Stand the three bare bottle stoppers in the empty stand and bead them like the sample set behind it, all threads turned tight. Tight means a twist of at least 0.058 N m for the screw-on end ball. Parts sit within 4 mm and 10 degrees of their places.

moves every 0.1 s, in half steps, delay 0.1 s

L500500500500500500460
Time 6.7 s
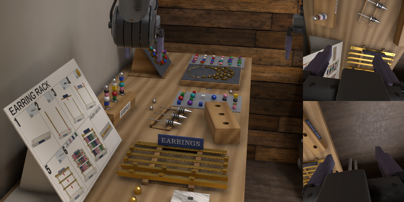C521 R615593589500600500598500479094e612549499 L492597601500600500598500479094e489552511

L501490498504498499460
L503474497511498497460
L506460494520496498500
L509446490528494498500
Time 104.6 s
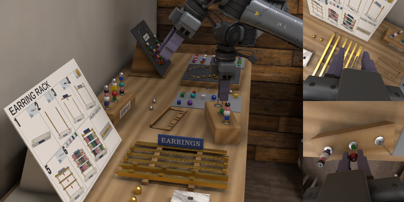C521 R558635609500600500496500600019e612575681 L507582557443582497494499600040e620574561

R500534500
R500526500500500500510
R500514500
hold
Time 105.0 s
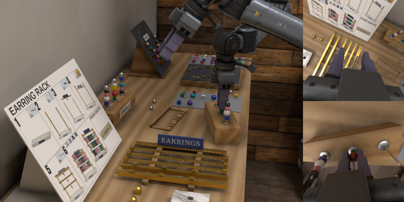C521 R558641609500600500496500600019e614575678 L507582557443582497494499600040e620574561

hold
hold
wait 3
R500476500
R500450500500502500500
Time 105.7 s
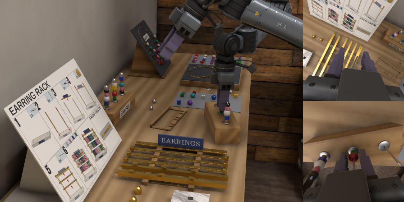C521 R558641609500600500496500600029e614575678 L507582557443582497494499600040e620574561

R498426505500506500500
R499418517500510500493
R499442550500510500500
R502474584500510500500
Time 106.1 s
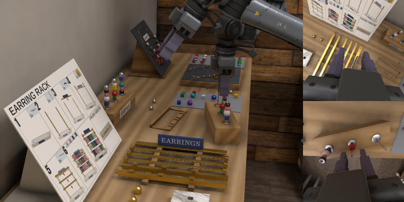C521 R558627611500600500500500600029e610575684 L507582557443582497494499600040e620574561

R503492600500510500500
R503500602501508498500
R500510598503510499500
R501520597502510501500
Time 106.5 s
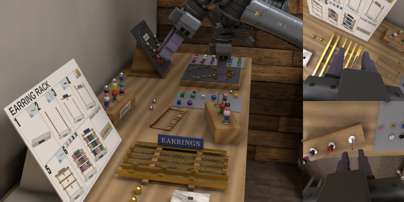C521 R559623631500600499507501600022e618575697 L507582557443582497494499600040e620574561

R500536592500510500500
R502550584500508500500
R500564574502508501500
R498574567502510501500
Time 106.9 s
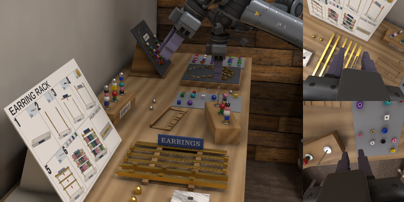C521 R559631652500600499514501599022e632573701 L507582557443582497494499600040e620574561

R500576559500508500500
R501574551500506500500
R501562533
R501544513
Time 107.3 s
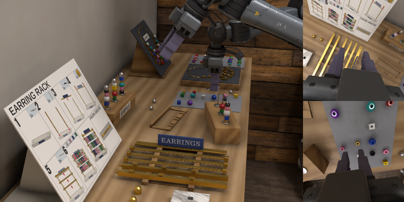C521 R559647666501600499520500598022e642572688 L507582557443582497494499600040e620574561

R499522502
R500506500
hold
hold
R498516499
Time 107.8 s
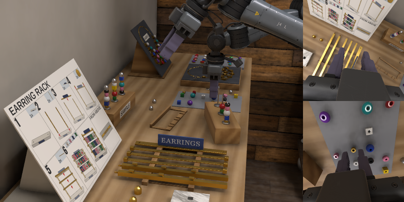C521 R559653668500600500521500598022e642572685 L507582557443582497494499600040e620574561

R498530499
R500532500
R500526500
R500516500
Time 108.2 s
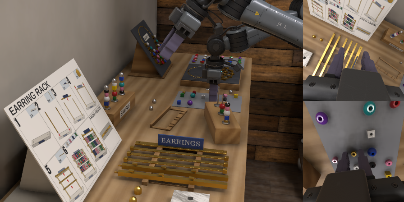C521 R559658668500600500521500598022e641572682 L507582557443582497494499600040e620574561

hold
hold
R500500500500500500486
hold
hold
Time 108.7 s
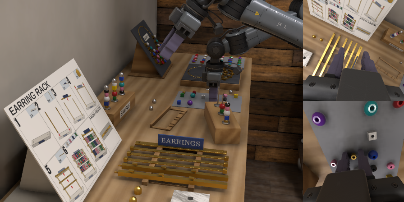C521 R559660668500600500521500598022e641572681 L507582557443582497494499600040e620574561

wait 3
R500500500500500500496
hold
hold
R500474500
R500446496500496500500
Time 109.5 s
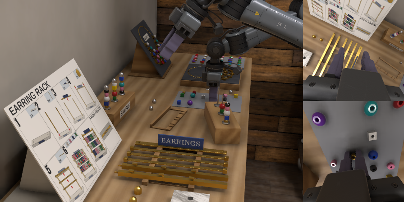C521 R559660668500600500521500598012e641572681 L507582557443582497494499600040e620574561

R500426480500492500500
R497416462500490500500
R498412446500490500500
R498414440500490500500
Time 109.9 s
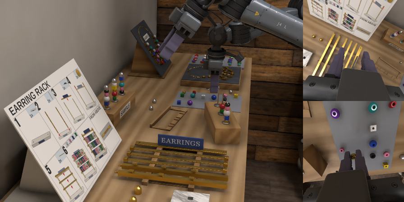C521 R558645663500600500516500599012e641572691 L507582557443582497494499600040e620574561

R500422432500488500500
R500432421498488499500
R500448412499490497500
R499462403501490498500
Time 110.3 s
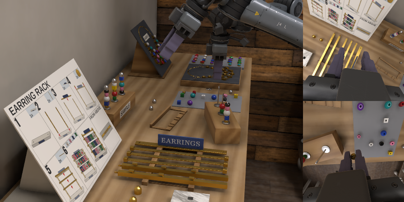C521 R559627648499600500507500600012e628573703 L507582557443582497494499600040e620574561

R498478396500488500500
R498492396498488499500
R500498397498492499500
R499500403499494502500
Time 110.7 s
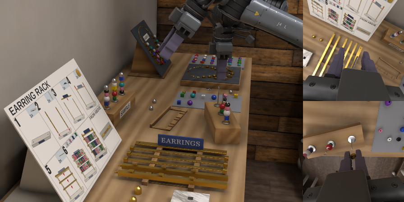C521 R558622626500600500499500600012e614575695 L507582557443582497494500600040e620574561

R499506429499496502500
R499512458498498499500
R499508482
R500502496
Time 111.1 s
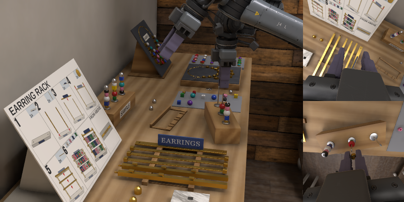C521 R558623610500600500495500600012e608575683 L507582557443582497494500600040e620574561

hold
hold
R500514500
R502528501
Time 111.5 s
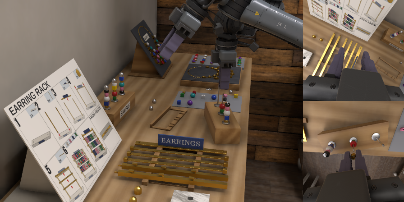C521 R558624609500600500495500600012e608575683 L507582557443582497494499600040e620574561

R502528501
R500522500
R500528500
R500538500
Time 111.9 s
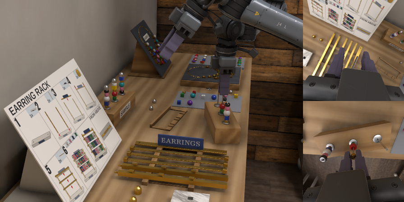C521 R558629609500600500495500600012e610575682 L507582557443582497494499600040e620574561

R500538500
R500530500500500500510
R500516500500500500509
hold
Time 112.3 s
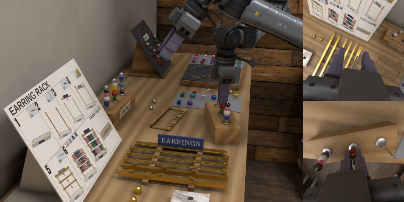C521 R558637609500600500495500600012e613575680 L507582557443582497494499600040e620574561

hold
hold
hold
hold
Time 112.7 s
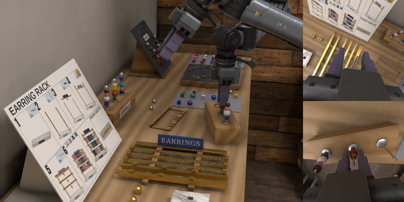C521 R558638609500600500495500600021e613575679 L507582557443582497494499600040e620574561

hold
R500476500500502500500
R501452503
R504438520500506500500
R513436539500508500503
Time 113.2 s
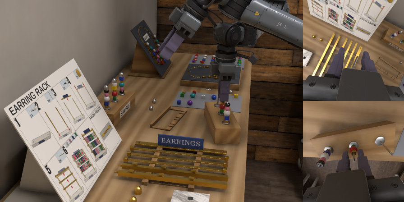C521 R558632610500600500496500600021e612575681 L507582557443582497494499600040e620574561

R523458567500508500500
R531488588500508500500
R534504596501508498500e540492582
R534508594503508499500e547486576
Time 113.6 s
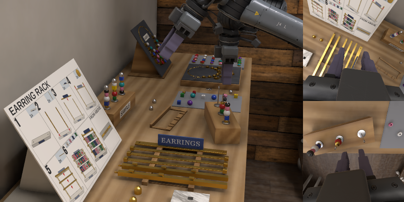C521 R563623623500600499502501600024e615575696 L507582557443582497494499600040e620574561

R531514593502508501500e562482567
R533524594500508500500e575478553
R532532591500508500500e586476532
R528540585500508500500
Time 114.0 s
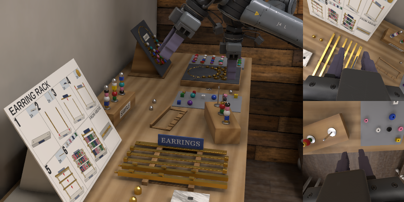C521 R570626644500600499509501600024e629571710 L507582557443582497494499600040e620575561

R527546582500508500500
R528550580502508501500
R528554580502510501500
R525554581502508501500
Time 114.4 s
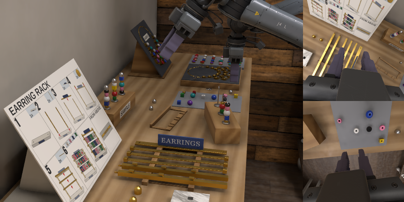C521 R577636663500600499515501599024e653565705 L507582557443582497494499600040e620574561

R527554578502506501500
R525552572502506501500
R519548546500504500500
R509538519
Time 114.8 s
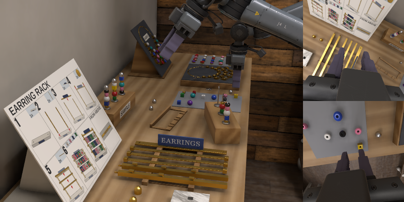C521 R583647681500600500520500598024e666560680 L507582557443582497494499600040e620574561

R500522504
hold
hold
R500500500
